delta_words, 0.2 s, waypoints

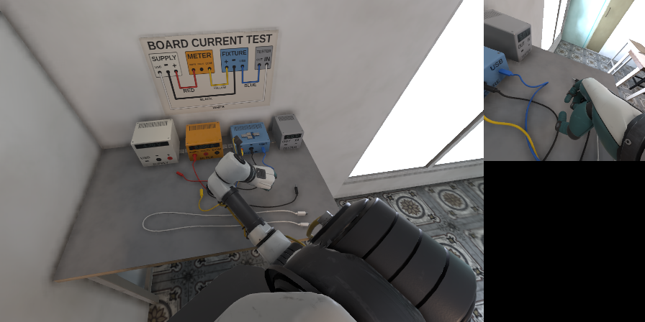R 70 640 460, -2 95 32, 100 0 5, 10, tips 18 29 106, 18 65 108, 6 43 74, -10 40 66, -21 39 60. Base. Head -40 49. Camera 685, 0 75 66, 100 0 0

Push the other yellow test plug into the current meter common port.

R near 1 close 1t500500500i500500500m500500499r500500500l500500500 B506527510 E500500
